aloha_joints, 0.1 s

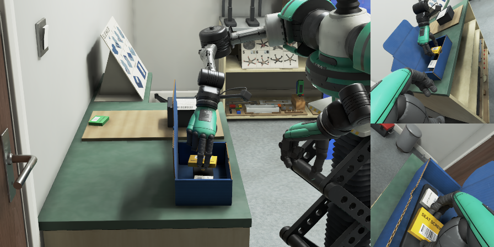R joints 84 32 -90 102 64 -50 10, 499 35 58, 11 -7 -99, 45 89 -1, 45, tips 15 17 124, 24 77 126, 6 76 126, -10 42 56, -22 42 51. L joints 40 99 -38 100 140 -69 -78, 412 386 169, 5 -13 -99, -31 94 -14, 44, tips 14 -17 124, 24 -77 125, 6 -76 125, -10 -40 66, -22 -39 60. Torso joints 232. Base. Camera 1027 1343 682, -32 -88 -35, -94 34 -1
[0.706, 1.720, -0.667, 1.750, 2.447, -1.198, -1.364, 0.46, 0.014, -0.017, 0.124, 0.024, -0.077, 0.125, 0.006, -0.076, 0.125, -0.010, -0.040, 0.066, -0.022, -0.039, 0.060, 1.472, 0.556, -1.568, 1.774, 1.119, -0.880, 0.176, 0.47, 0.015, 0.017, 0.124, 0.024, 0.077, 0.126, 0.006, 0.076, 0.126, -0.010, 0.042, 0.056, -0.022, 0.042, 0.051, 0.232, 0.000, 0.000, 0.000]

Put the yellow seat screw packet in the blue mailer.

[0.706, 1.719, -0.667, 1.748, 2.448, -1.199, -1.365, 0.46, 0.015, -0.018, 0.124, 0.024, -0.077, 0.125, 0.006, -0.076, 0.125, -0.010, -0.040, 0.065, -0.021, -0.039, 0.059, 1.428, 0.545, -1.584, 1.743, 1.074, -0.837, 0.174, 0.31, 0.015, 0.035, 0.121, 0.023, 0.072, 0.124, 0.006, 0.064, 0.122, -0.010, 0.043, 0.056, -0.021, 0.041, 0.051, 0.232, 0.000, 0.000, 0.000]
